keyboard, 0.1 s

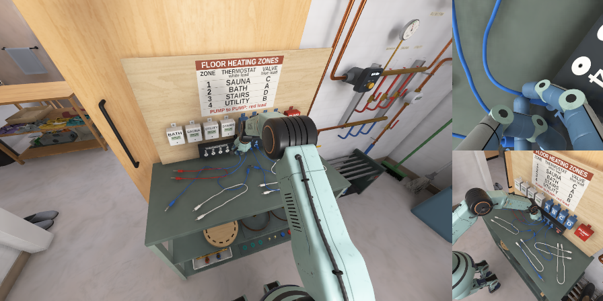R 80 625 688, -11 93 35, -26 -37 89, 16, tips 0 28 100, 12 -5 144, -4 -5 141. Base. Camera 685, 0 66 75, 100 0 0

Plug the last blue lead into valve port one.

> d1 r1 w2 x13 thumb 0 0 1 middle -2 1 1
